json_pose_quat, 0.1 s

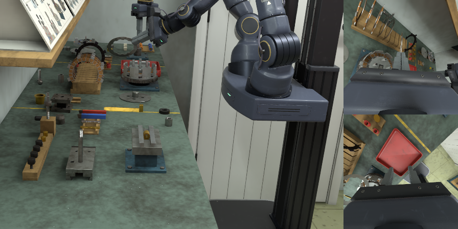R 486 -220 158, 0 0 -100, -72 -69 0, 40. L 527 -21 167, 79 -35 -51, 3 -79 61, 1. Base. Camera 606 1759 507, -12 -94 -33, -99 11 7
{"right": {"position": [0.486, -0.220, 0.158], "rotation": [0.000, -0.919, 0.393, 0.001], "gripper": 0.040}, "left": {"position": [0.527, -0.021, 0.167], "rotation": [0.281, 0.854, 0.154, 0.409], "gripper": 0.001}, "base": [0.000, 0.000, 0.000]}

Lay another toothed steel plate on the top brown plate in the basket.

{"right": {"position": [0.489, -0.193, 0.158]}, "left": {"position": [0.509, -0.013, 0.156], "rotation": [0.375, 0.804, 0.216, 0.408], "gripper": 0.000}}
